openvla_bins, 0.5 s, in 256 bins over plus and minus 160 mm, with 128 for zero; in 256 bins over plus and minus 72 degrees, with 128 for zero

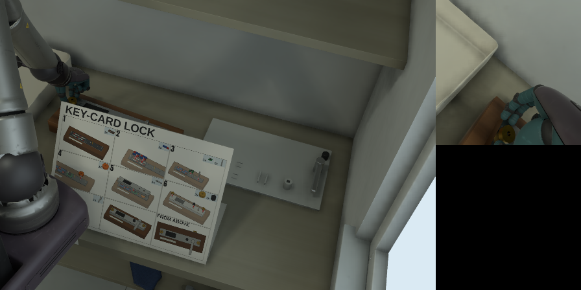R -418 -132 1510, -9 68 73, 25 -69 68, 30, tips 15 25 124, 24 70 126, 7 70 125, -10 40 66, -21 40 59. Base. Camera 1938, 9 -68 -73

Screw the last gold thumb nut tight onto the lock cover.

130 129 127 132 88 87 82 128 128 128 128 128 128 128 128 128 128 128 128 128 128 128 128 128 128
